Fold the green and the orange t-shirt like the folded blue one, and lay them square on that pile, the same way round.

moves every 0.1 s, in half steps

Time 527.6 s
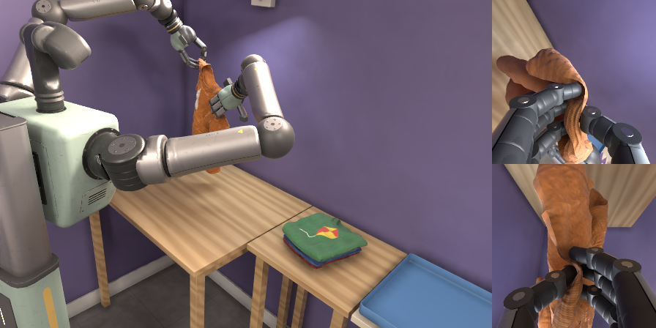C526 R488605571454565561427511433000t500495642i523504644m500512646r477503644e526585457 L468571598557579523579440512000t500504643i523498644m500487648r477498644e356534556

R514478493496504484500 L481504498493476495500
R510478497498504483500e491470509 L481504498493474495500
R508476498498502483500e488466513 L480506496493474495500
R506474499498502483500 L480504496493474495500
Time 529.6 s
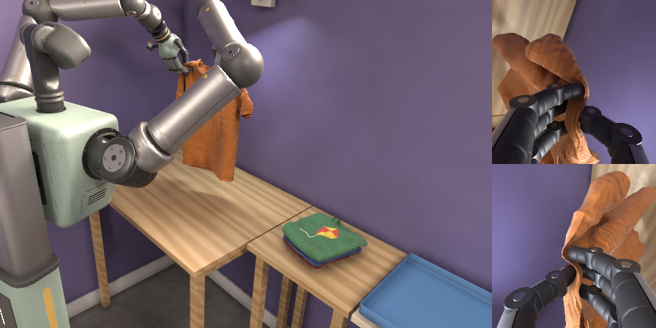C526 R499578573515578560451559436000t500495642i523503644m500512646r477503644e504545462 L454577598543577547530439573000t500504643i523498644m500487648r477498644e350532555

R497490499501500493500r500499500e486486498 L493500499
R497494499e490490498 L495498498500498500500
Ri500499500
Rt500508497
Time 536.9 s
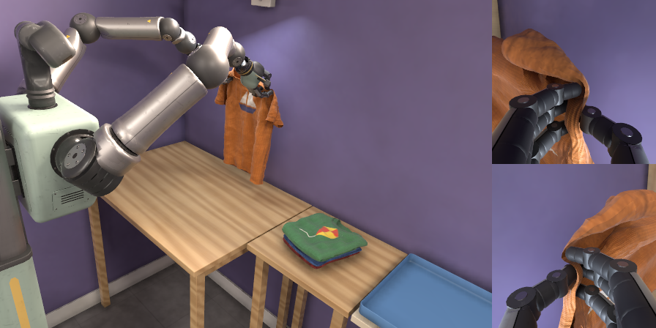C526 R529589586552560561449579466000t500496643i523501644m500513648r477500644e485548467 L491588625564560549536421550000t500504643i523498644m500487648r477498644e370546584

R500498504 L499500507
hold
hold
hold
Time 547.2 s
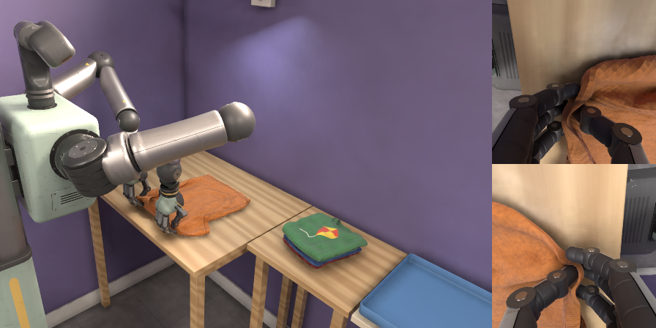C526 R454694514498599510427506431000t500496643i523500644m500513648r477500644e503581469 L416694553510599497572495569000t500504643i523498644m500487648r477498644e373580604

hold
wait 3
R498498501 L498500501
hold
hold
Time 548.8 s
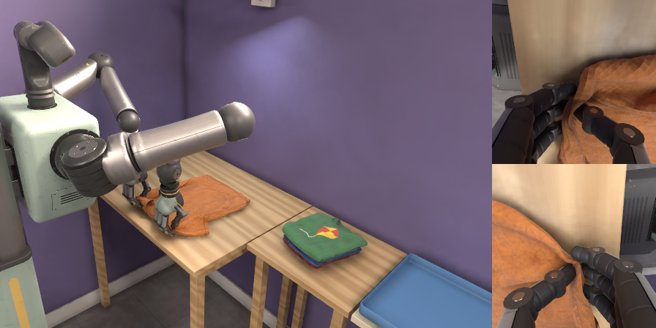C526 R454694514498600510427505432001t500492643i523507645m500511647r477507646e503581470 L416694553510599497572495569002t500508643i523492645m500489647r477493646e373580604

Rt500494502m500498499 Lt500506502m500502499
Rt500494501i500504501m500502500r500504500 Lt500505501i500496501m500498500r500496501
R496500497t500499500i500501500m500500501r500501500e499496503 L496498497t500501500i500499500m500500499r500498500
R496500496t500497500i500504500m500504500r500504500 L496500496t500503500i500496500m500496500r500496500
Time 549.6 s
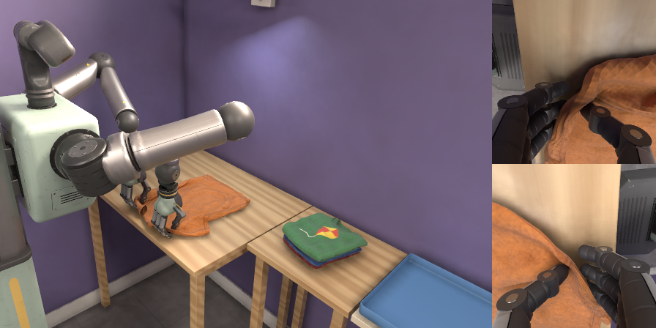C526 R452695513498600510427505432013t500484645i523514646m500514647r477514646e503581470 L415695552510599497572495569012t500516645i523486646m500486646r477486646e374580604

R493498495t500497500 L493500495
R493498495t500497500i500503500m500503500r500503500 L493500495t500503500i500497500m500497500r500497500
R493500495m500502500 L494498492t500503500
R495500494501500502500t500497500i500503500m500503500r500503500 L494498492t500503500i500497500m500497500r500497500
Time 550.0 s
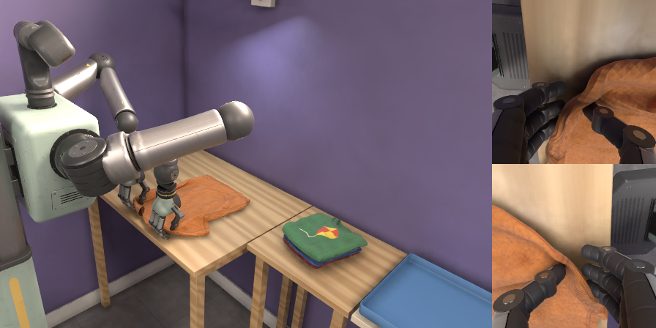C526 R451695512498600509427504432019t500481645i523517647m500517647r477517646e503581471 L414695551509599496572496569019t500519645i523483647m500483646r477482646e373581604

R495498494i500502500 L495500494498502501500t500503500
R492498493498500501500t500497500i500503500m500503500r500503500 L493500495t500503500i500496500m500497500r500497500
R492498493i500502500 L493498495499500503500i500498500
R492498493t500497500i500503500m500503500r500503500 L492498493t500503500i500497500m500497500r500497500
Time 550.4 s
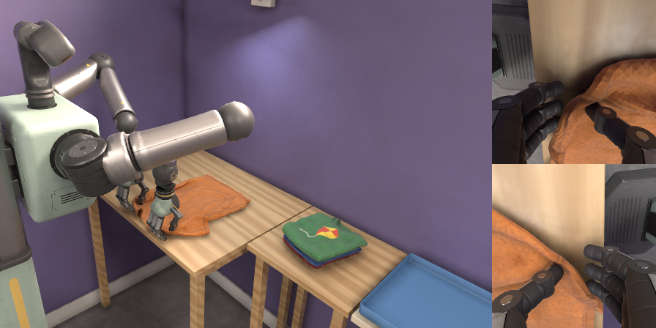C526 R450695510497600508427503431024t500478645i523520647m500520647r477520646e503581471 L413695550508600495572497569025t500522645i523479647m500480646r477480646e373581604

R492498493499500503500i500502500r500502500 L491498491
R491498491t500497500i500503500m500503500r500503500 L490496489498500501500t500503500i500497500m500497500r500497500
R491498491i500501500m500502500r500501500 L491496491i500498500r500498500
R489496492498498501500t500497500i500503500m500503500r500503500 L492496493498500501500t500503500i500497500m500497500r500497500
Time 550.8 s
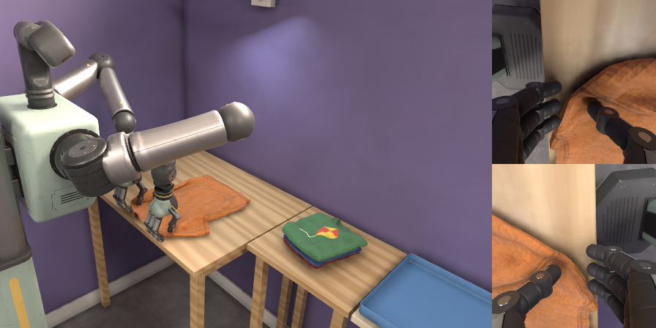C526 R449695509495600508427502431029t500476645i523523647m500523647r477523646e503582470 L411694548508600495572498569031t500525645i523477647m500477646r477477647e374581604

R490496494i500501500m500501500r500501500 L492496493499500503500t500501500i500499500m500499500r500499500
R495496494498500501500t500497500i500503500m500503500r500503500 L493496495t500503500i500497500m500497500r500497500
R496494496t500496500i500504500m500504500r500504500 L496496496t500504500i500497500m500496500r500497500
R496490497 L498490496i500497500r500497500
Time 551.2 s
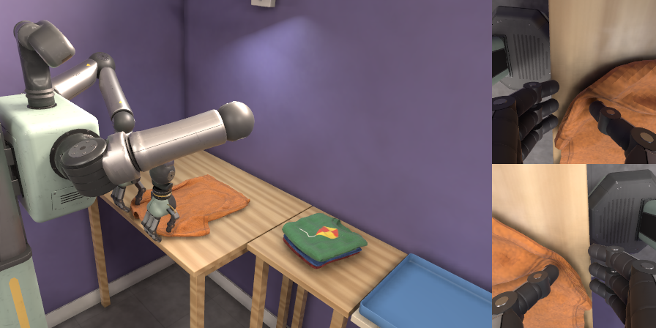C526 R447694508495600506428500431035t500473645i523525647m500526647r477526646e503581471 L410694547506600494572500569036t500527645i523474647m500474646r477474647e374580604

R500484500 L499484498t500502500m500498500
R503476501 L503476501
R504468503 L504468504498500501500
R505462506e496468482 L507462505
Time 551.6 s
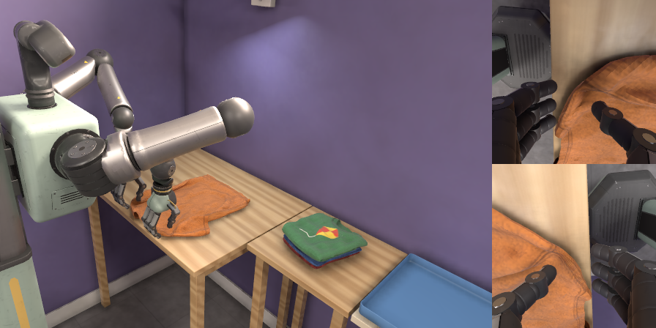C526 R448689508495600507428501431040t500471645i523528647m500528647r477528647e502578468 L410689548506600494572500569040t500529645i523472647m500472647r477472647e371577604

R508462507e495468480 L508460507
R511462508e496472478 L509462509
R516462510e496476475 L513460513e480470496
R524462513e499478471 L521460519e479470495
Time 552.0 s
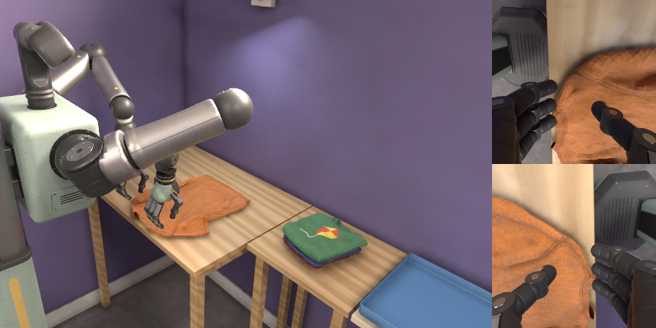C526 R451681510495600506428501431040t500470645i523528647m500528647r477528647e501571464 L413681550506600493572500569040t500529645i523472647m500472647r477472647e367571603

R532458515e499478467 L527458522
R538456519e498478465 L530456528
R544454521e498478465 L534454532
R548454521 L537454533
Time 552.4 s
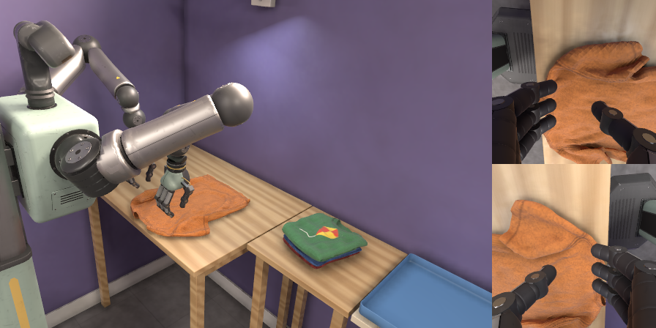C526 R459671514494600506428500431040t500470645i523528647m500528647r477528647e501566456 L419671556506600493572500569040t500529645i523472647m500472647r477472647e363565601

R551454521 L538454535
R550458520 L535458534
R549462518 L534462532
R542466517 L530466529
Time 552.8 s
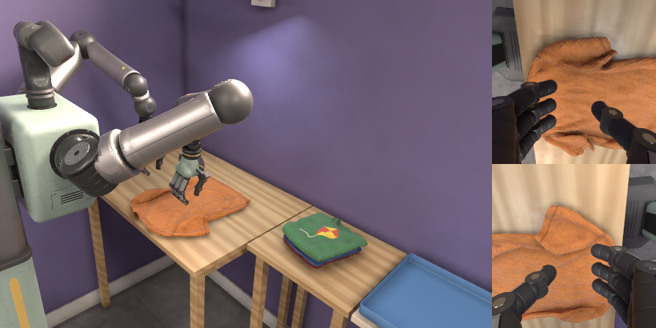C526 R470662519494600506428500431040t500470645i523528647m500528647r477528647e500563450 L427662564506600493572501569040t500529645i523472647m500472647r477472647e361562600

R538470514 L526470525
R528478511 L520478517
R519486506 L513484512
R508492503 L505492506
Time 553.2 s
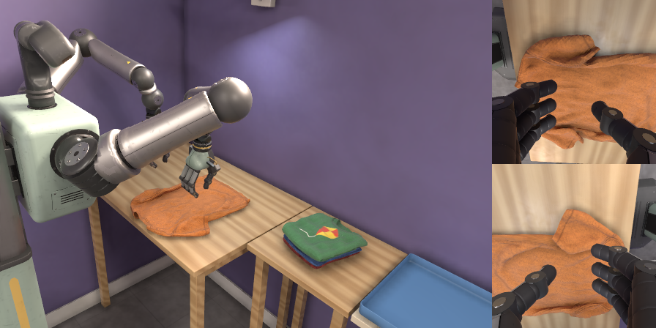C526 R476658522494600506428500431040t500470645i523528647m500528647r477528647e500562449 L432657569506600493572501569040t500529645i523472647m500472647r477472647e362560599

L501496502
hold
hold
B501500502
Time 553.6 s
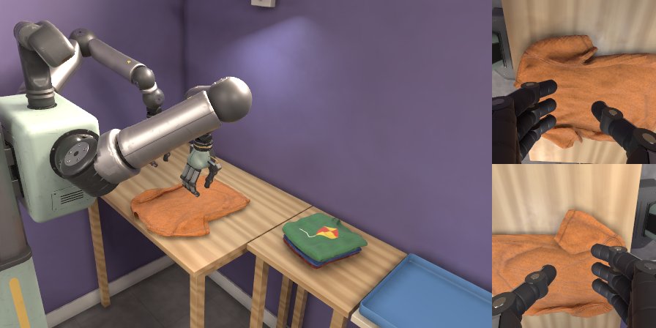C526 R477657522494600506427500431040t500470645i523528647m500528647r477528647e499562449 L432657569506600493572500569040t500529645i523472647m500472647r477472647e362560599

B504499513
B510497530
B516496546
B519496553
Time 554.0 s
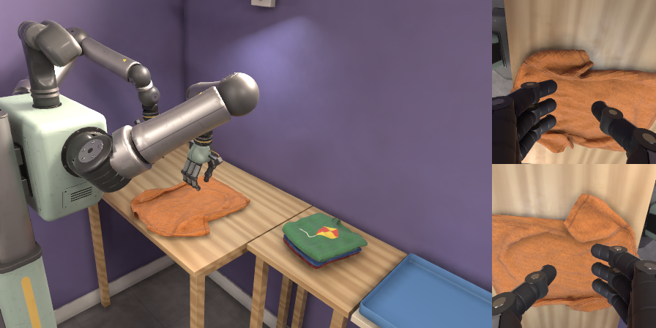C526 R476657535493600506435500424040t500470645i523528647m500528647r477528647e504562462 L426657577506600494565500576040t500529645i523472647m500472647r477472647e355560599

B517496550
B512497537
B506498520
R496494491
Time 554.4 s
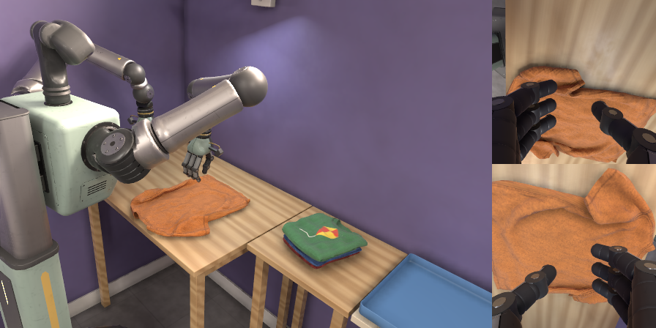C526 R473657548493600505442500418040t500470645i523528647m500528647r477528647e510562480 L420657585507600494557500582040t500529645i523472647m500472647r477472647e345560600

hold
hold
hold
hold
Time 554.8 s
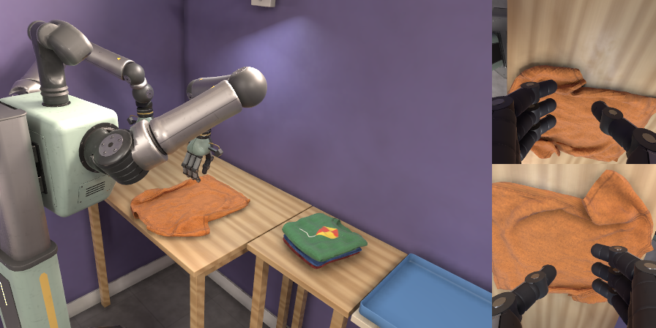C526 R473657547493600505442500418040t500470645i523528647m500528647r477528647e509562480 L421657584507600495558500582040t500529645i523472647m500472647r477472647e346560600

hold
hold
R497498499 L498498496
R499500503500502500500t500501500i500499500m500499500r500499500 L499500498500498500500
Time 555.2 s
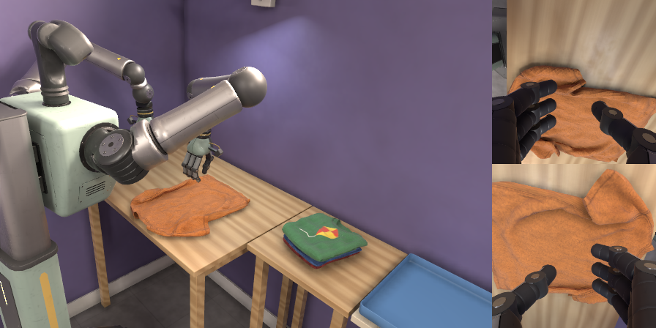C526 R473657547493600505442500419040t500470645i523528647m500528647r477528647e509562480 L420657584507600495558500582040t500529645i523472647m500472647r477472647e346560600

R499502507500506500500 L499502498500494500500
R498502510500508500500 L499502498500492500500
R497502513502510499500 L498502496498492501500
R497504517502514499500 L497504495498490501500m500501500
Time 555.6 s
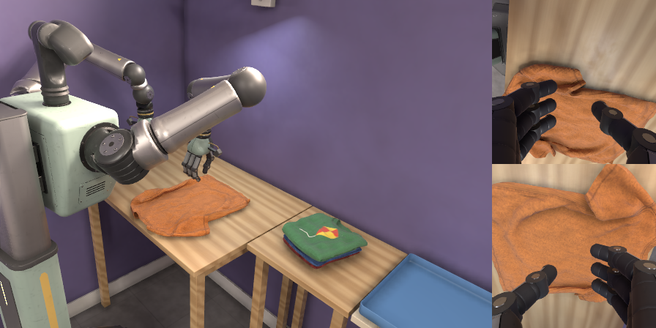C526 R473658550494600506436501423038t500471645i523527647m500527647r477527647e509562482 L421658584507600494553501585040t500529645i523472647m500472647r477472647e346560600

R496504520500516500500 L498504496500486500500
R497506521500518500500 L498506496500484500500
R499508525502520499500 L498506496498482501500
R498508528501522497500t500501500i500499500m500499500r500499500 L497508495498480501500t500499500i500501500r500501500
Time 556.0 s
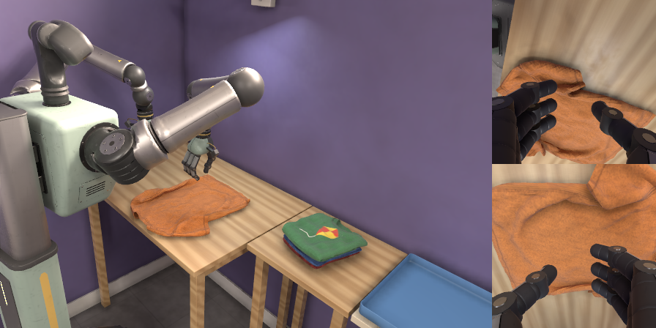C526 R473660555495600507426501433038t500471645i523527647m500527647r477527647e508564487 L421659583507600494541502591039t500529645i523472647m500473647r477472647e346562601

R498508532501526497500 L497508495498480501500
R496508533502528499500 L497508495498478501500
R496510536502528499500i500499500m500499500r500499500 L497510495498476501500
R496512538502530499500t500501500i500499500r500499500 L499510494499474503500
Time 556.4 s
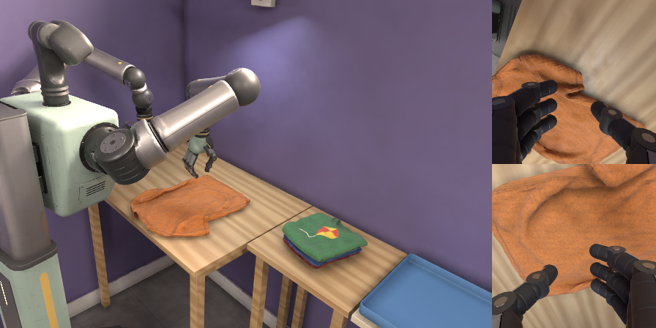C526 R472662563497600508414502450037t500472645i523526647m500526647r477526646e506565494 L420662583507600494525504597038t500529645i523473647m500473647r477473647e347564602

R496512538502532499500e483508538 L499510494499474503500
R498510537502532499500t500501500i500499500m500499500r500499500 L499512494498474501500e506508504
R497512539502534499500 L496512493498472501500e504508504
R496514542502536499500t500501500i500499500m500499500r500499500 L496512493498470501500e506510504
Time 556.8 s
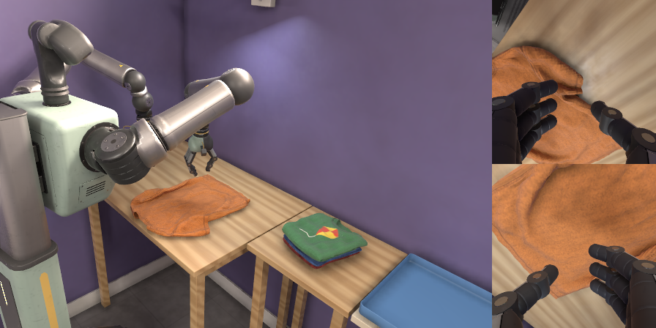C526 R472665572500600509404502473035t500473645i523525647m500525647r477525646e502567502 L420664582507600495504505600038t500529645i523473647m500473647r477473647e348566603

R496514542502536499500 L499514494498470501500
R497514544504538498500t500501500i500499500m500499500r500499500 L499514494498470501500t500499500i500501500m500501500r500501500
R498514541504536498500 L498514492498470501500
R496514542501536497500t500501500m500499500r500499500 L498514492496468502500
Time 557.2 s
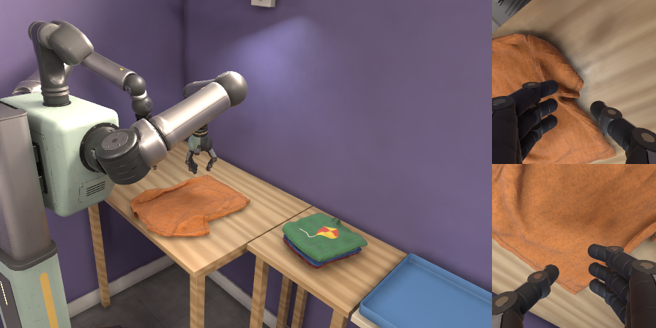C526 R472669582504599509400504501033t500473645i523524647m500524647r477524646e498571510 L420668581507600495481507598037t500528645i523474647m500474646r477474647e349568604

R496514542501536497500 L498514492496470502500
R497514544502536499500 L499516494498470501500
R498516541502534499500 L499516494499472503500
R498516541504534498500t500501500i500499500m500499500r500499500 L498516492499472503500
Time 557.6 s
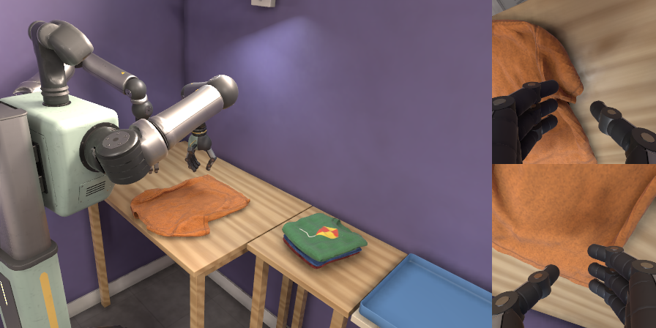C526 R471672592507599508404504528032t500474645i523524647m500524647r477524646e491576519 L420672579507600494460508591037t500528645i523474647m500474646r477474647e350572605

R497516539504534498500 L500514491498474501500e508508503
R499516538502532499500t500501500 L498514492498474501500t500499500
R498516537502528499500i500499500 L498516492498476501500i500501500m500501500r500501500
R497516535502526499500t500501500m500499500r500499500 L499518494498478501500
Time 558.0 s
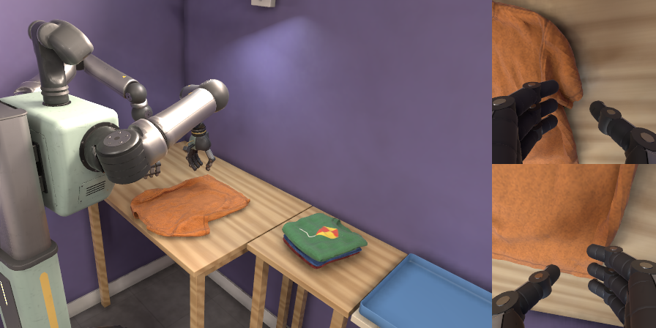C526 R471676600509599507413505549031t500475645i523523646m500523647r477523646e484582527 L420675578507600494443509582036t500527645i523474647m500474646r477474647e351574606

R499514534501526497500 L499516494498478501500
R498516532501524497500t500501500i500499500 L499516494498480501500
R499516530502520499500 L498516492498482501500
R498516528502518499500m500499500 L501516493500484500500
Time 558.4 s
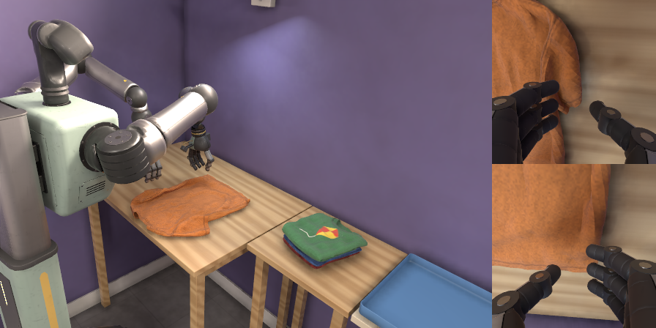C526 R471680608511599505423505563029t500476645i523522646m500522647r477522646e476587533 L420679577507600494432510572035t500527645i523475647m500475646r477475647e352577607

R498514523504516498500t500501500 L501516493500486500500
R499516521502514499500i500499500r500499500 L499516494500488500500t500499500m500501500
R502514517502512499500 L499516494500490500500
R500514513502508499500t500501500 L499516494498492501500
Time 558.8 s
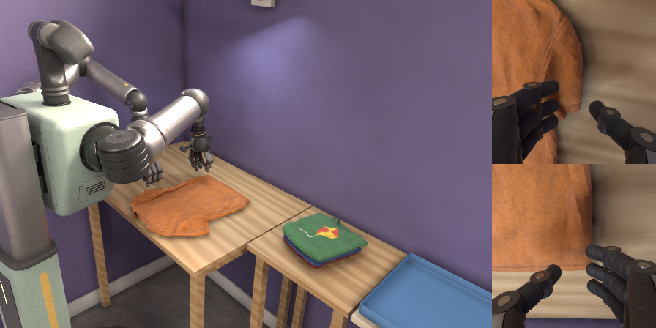C526 R470684613512599505430505571028t500476645i523522646m500522647r477522646e469592538 L420683576508600494425510566034t500527645i523475647m500475646r477475647e353580608

R498514510502506499500 L502516495
R499514507 L502514495500496500500
R500516504 L500516496
R499518503500500500500 L499518494e511508499
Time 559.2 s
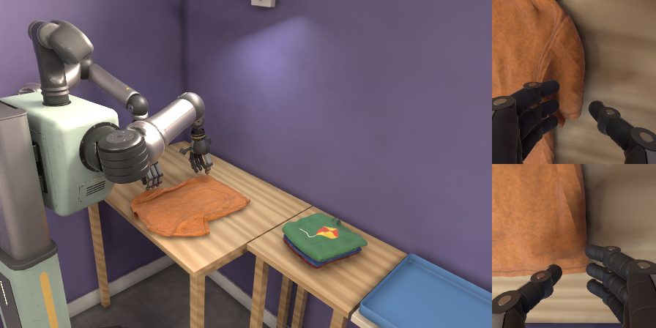C526 R470688615513599505431505572027t500477645i523521646m500522647r477521646e465596540 L420687576507600493424510564033t500526645i523475647m500475646r477475647e354583608

R501518502 L500520496
R500520500 L500522496
R499522498 L500524496
R500520500 L501522497
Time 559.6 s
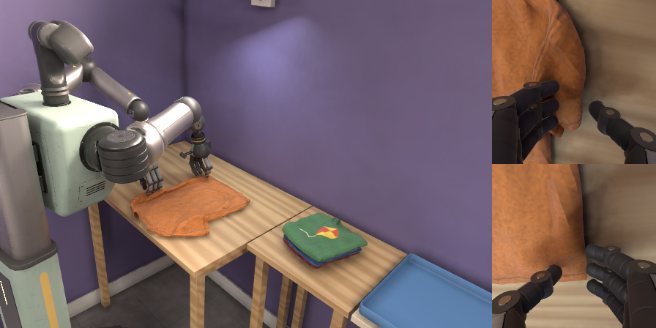C526 R470693616513599504431506573027t500477645i523521646m500522647r477521646e462600541 L420692576508600494424510564033t500526645i523475647m500475646r477475647e356585609

R500520500 L500520496
R499516498 L500518496
R500510496 L500514496
R500506496t500502500i500499500m500498500r500499500 L502508495t500498500i500502500m500501500r500502500
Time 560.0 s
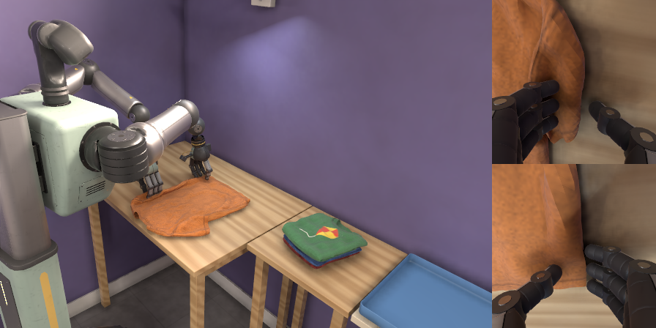C526 R470696616513599505431505573027t500477645i523521646m500522647r477521646e460603541 L420696575508600494424510564033t500526645i523475647m500475646r477475647e357588609

Rt500502499i500500501m500499500r500500501 Li500501500r500501500
R502504495t500506498i500498500m500497499r500498500 L504506494t500494498i500503499m500502499r500502499
R504504494t500510497i500496499m500496499r500496499 L504506494t500489497i500505499m500504499r500504499
R504506491t500513496i500494499m500494498r500493498 L505506493t500490497m500504499
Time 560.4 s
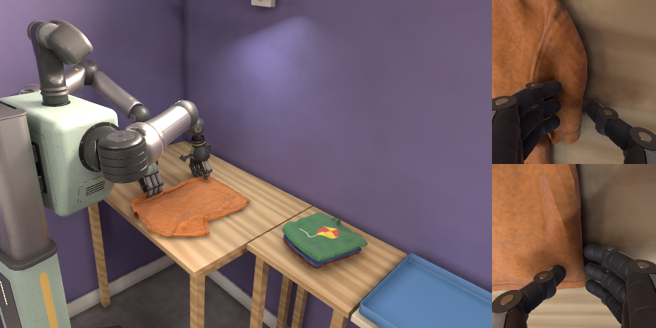C526 R470696616512599505431505573017t500483643i523519645m500518646r477519646e460604541 L420696575507600494424509564025t500521643i523478646m500478646r477478646e358589609

Rm500494499 L505504493500500500500t500490497i500505499m500505499r500505499
R504504491t500508498i500495500m500495499r500495499 L505502493t500492498i500505499m500505499r500505499
R504502491i500496500m500496500r500496500 L505502493t500493498i500504499m500504500r500504499
R505502488t500504499i500496500m500497500r500497500 L505502493i500504499m500504500r500504500
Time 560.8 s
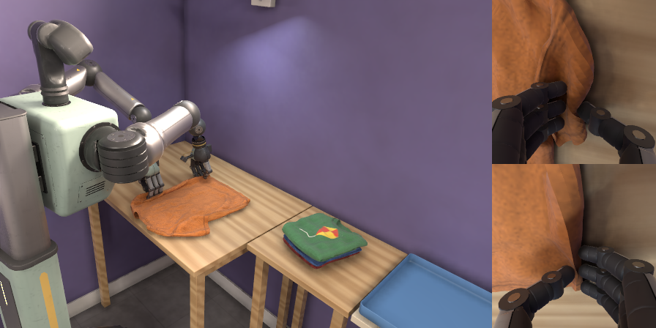C526 R471696616512599505431505573003t500492641i523513644m500513645r477513645e461603541 L422696574508600494424510564011t500512641i523484645m500484644r477483644e360589609

R506502490t500503499i500496500m500497500r500497500 L504502494t500496499r500503500
R506502490t500503499m500497499r500497499 L504502494t500496500i500503500m500502501r500503501
R504502491t500503499i500497500m500497499 L504502494r500502500
R504502491m500497499r500498499 L504502494t500497500i500503500m500502500r500502500
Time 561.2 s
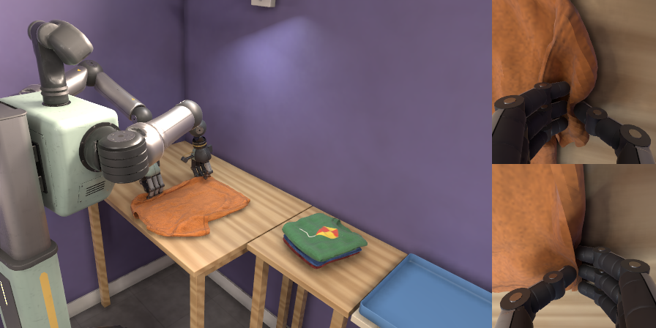C526 R472697615512599505431505573000t500494641i523510644m500512645r477510644e463603540 L423696573508600494424510564003t500509641i523487644m500488644r477487644e361589608

R504502491t500503499r500498500 L504502494t500497499i500503500m500502500r500502500
Rm500496499 Lt500496499
L503502496i500502500m500502500r500502500
Rt500504499i500499501 Li500502500m500502501
Rr500499500 Lt500496499
R504502494m500495499 L500502496r500501501
